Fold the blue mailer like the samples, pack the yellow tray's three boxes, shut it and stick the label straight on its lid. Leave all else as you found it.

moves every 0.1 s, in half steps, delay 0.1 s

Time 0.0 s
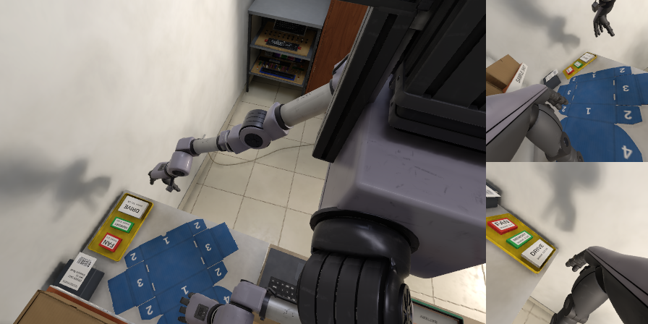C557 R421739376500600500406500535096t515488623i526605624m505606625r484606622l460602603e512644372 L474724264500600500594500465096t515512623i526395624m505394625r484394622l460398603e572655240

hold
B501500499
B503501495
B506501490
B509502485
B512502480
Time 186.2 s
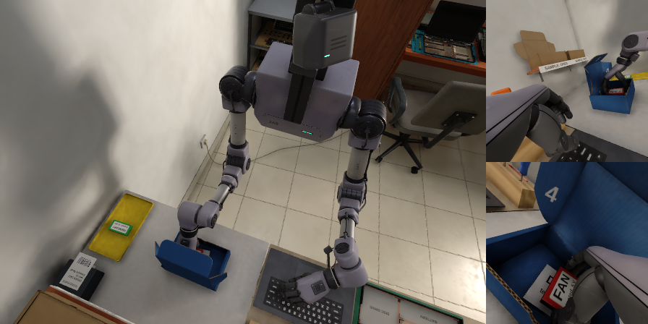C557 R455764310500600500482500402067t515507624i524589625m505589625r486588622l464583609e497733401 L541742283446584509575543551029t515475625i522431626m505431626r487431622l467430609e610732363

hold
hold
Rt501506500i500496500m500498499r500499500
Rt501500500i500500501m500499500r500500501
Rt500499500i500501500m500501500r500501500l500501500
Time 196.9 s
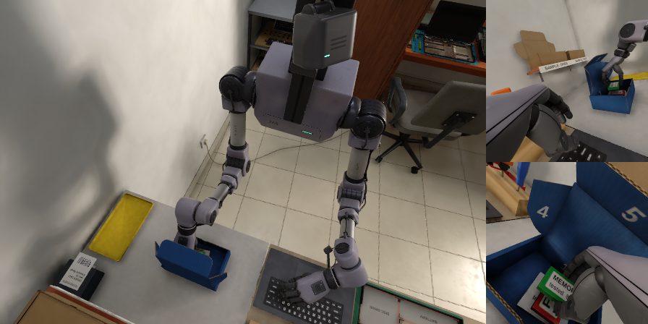C557 R454755309500600500481500402041t515518624i523574625m505574625r487574622l467570609e497731398 L541742283446584509575543551029t515475625i522431626m505431626r487431622l467430609e610732363

R500526500
R500512500
hold
hold
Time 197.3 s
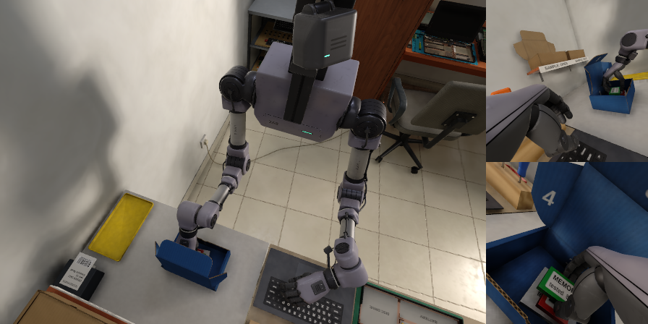C557 R454761309500600500481500402041t515518624i523574625m505574625r487574622l467570609e497732400 L541742283446584509575543551029t515475625i522431626m505431626r487431622l467430609e610732363

hold
Rt501506500i500498500m500498500
Rt500501500i500499500m500499500r500499500
Rt500499500i500501500m500501500r500501500l500501500
hold
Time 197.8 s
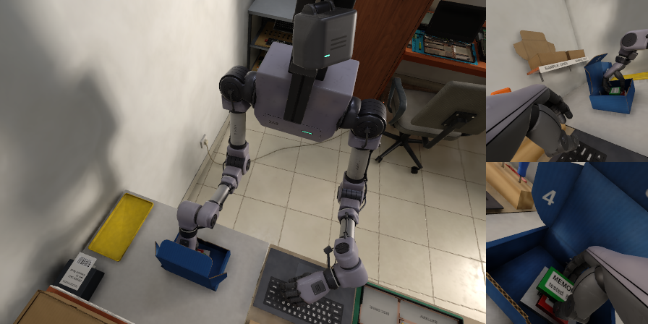C557 R454761309500600500481500402043t515517625i523575625m505575625r487574622l467570609e497732400 L541742283446584509575543551029t515475625i522431626m505431626r487431622l467430609e610732363

Rt500499500i500501500m500502500r500502500l500502500
Ri500501500r500502500l500502500
Rt500496500i500504500m500504500r500505500l499505500
Rl499504500
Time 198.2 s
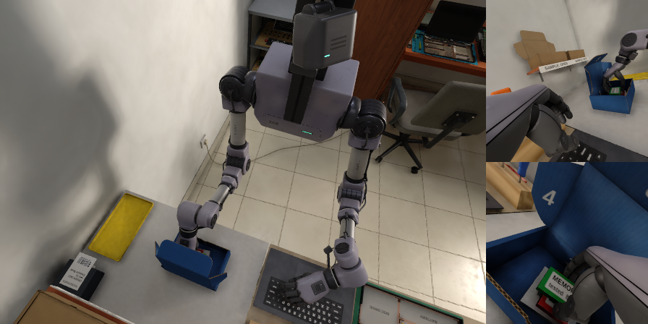C557 R454761309500600500481500402046t515515624i523576625m505577625r487577622l467572609e497732400 L541742283446584509575543551029t515475625i522431626m505431626r487431622l467430609e610732363

Rt500498500m500503500r500504500l499505500
Rl499506500
Ri500501500
hold
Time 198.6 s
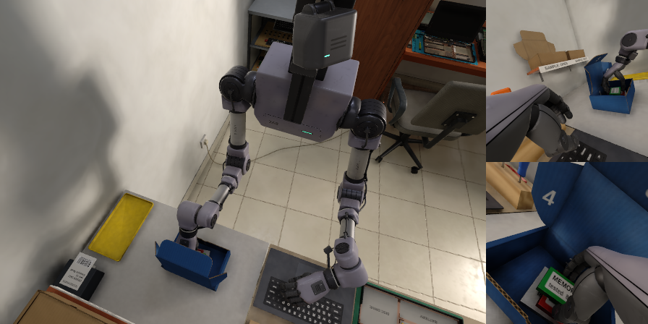C557 R454761309500600500481500402052t515513624i523580625m505580625r486581622l465579609e497732400 L541742283446584509575543551029t515475625i522431626m505431626r487431622l467430609e610732363

R500488500
R501464502
R501446502
R502440503
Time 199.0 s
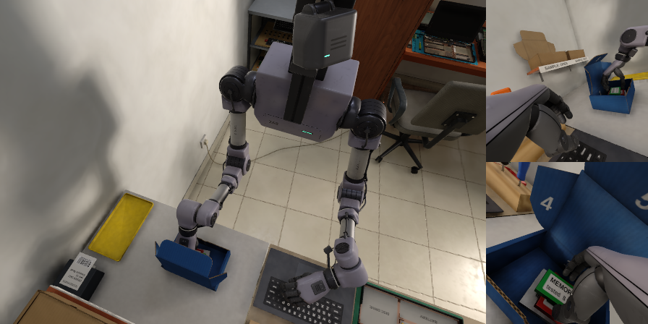C557 R454757309500600500481500402052t515513624i524580625m505580625r486581622l465581609e497732399 L541742283446584509575543551029t515475625i522431626m505431626r487431622l467430609e610732363

R504444520
R509452550
R514460575
R517462584
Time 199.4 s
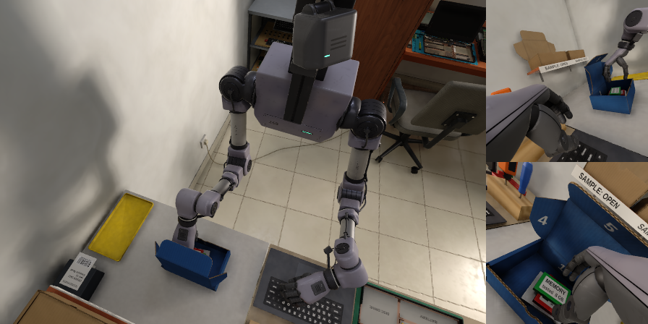C557 R456746316500600500481500402052t515513624i524580625m505580625r486581622l465581609e498732399 L541742282446584509575543551029t515475625i522431626m505431626r487431622l467430609e610732363

R513470564
R507484533
hold
hold
